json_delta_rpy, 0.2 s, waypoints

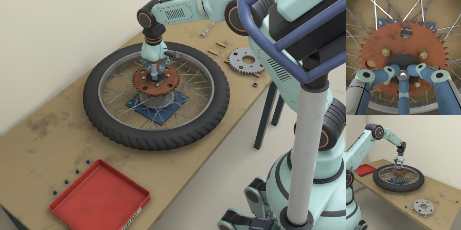R 552 54 157, 0 -1 -100, 36 93 -1, 15, tips 0 -15 147, 13 8 146, -14 9 146. Base. Camera -168 777 1083, 44 -49 -75, -76 -66 -1

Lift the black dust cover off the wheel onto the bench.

{"arm": {"position": {"x": 0.1, "y": 0.0, "z": 14.8}, "grip": 0.00, "thumb": {"thumb_x": 0.0, "thumb_y": 13.6, "thumb_z": -6.5}, "index": {"index_x": -13.7, "index_y": -8.5, "index_z": -8.1}, "middle": {"middle_x": 15.0, "middle_y": -10.6, "middle_z": -9.0}}, "base": {"forward": 0.1, "left": 0.1, "turn_left": 0.0}}
